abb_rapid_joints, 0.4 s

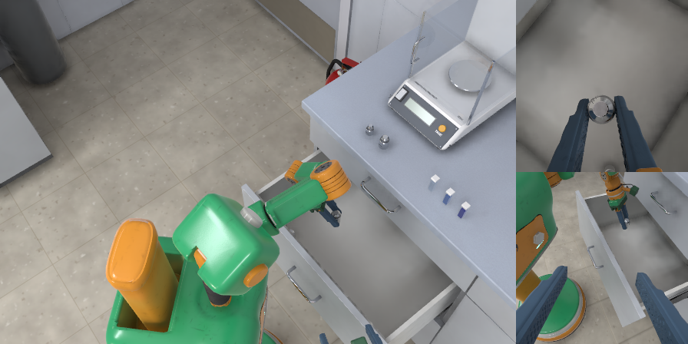R joints 120 42 -86 81 -27 91 -53, 308 -41 513, -25 71 -66, 95 32 -1, 80. L joints 114 25 124 120 109 66 -155, 275 387 187, 48 -4 -88, -10 -100 -1, 28. Torso joints 521. Camera 250 -373 1627, -13 52 -84, 99 14 -6
T_ROB_R: MoveAbsJ [120.4,42.3,-85.6,81.0,-26.9,90.7,-52.7], vmax, fine, tool0;
T_ROB_R: g_MoveTo 80.0;
T_ROB_L: MoveAbsJ [114.4,25.0,124.1,120.3,108.9,66.0,-155.5], vmax, fine, tool0;
T_ROB_L: g_MoveTo 27.9;
Set_torso [521.2];

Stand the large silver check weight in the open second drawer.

T_ROB_R: MoveAbsJ [120.8,41.8,-85.1,80.0,-26.8,91.4,-52.3], vmax, fine, tool0;
T_ROB_L: MoveAbsJ [115.0,24.4,123.0,120.8,108.2,66.5,-154.9], vmax, fine, tool0;
T_ROB_L: g_MoveTo 18.1;
Set_torso [481.2];
